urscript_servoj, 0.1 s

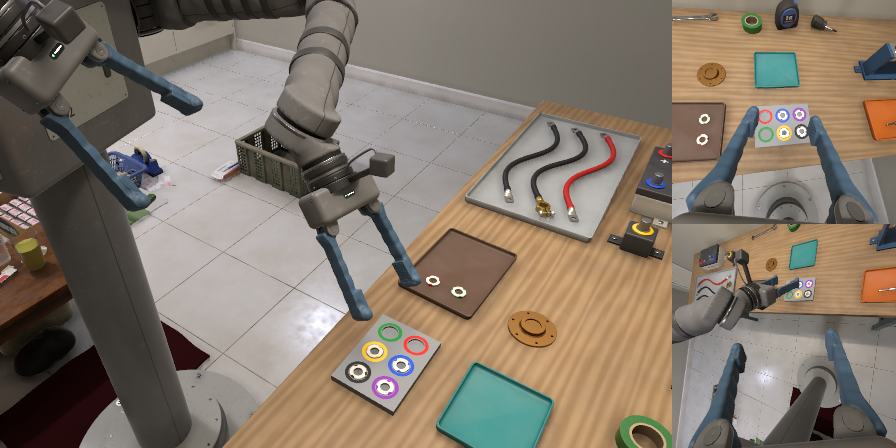R joints 78 59 -35 143 -126 119 45, 390 -178 333, 50 35 -79, 5 -92 -38, 124. L joints 98 11 -108 93 -138 62 54, 633 -100 122, 56 -29 -77, -46 -89 1, 78. Camera 754 -587 613, -29 74 -60, 94 35 -1
servoj([1.3587, 1.0213, -0.6097, 2.5019, -2.1943, 2.0692, 0.7768]) # right
rq_move(0) # right
servoj([1.7133, 0.1908, -1.8923, 1.6170, -2.4070, 1.0801, 0.9418]) # left
rq_move(95) # left

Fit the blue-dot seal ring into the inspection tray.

servoj([1.3612, 1.0207, -0.6123, 2.5016, -2.1958, 2.0717, 0.7767]) # right
servoj([1.7220, 0.2602, -1.8973, 1.7538, -2.5557, 1.0685, 1.0373]) # left
rq_move(29) # left
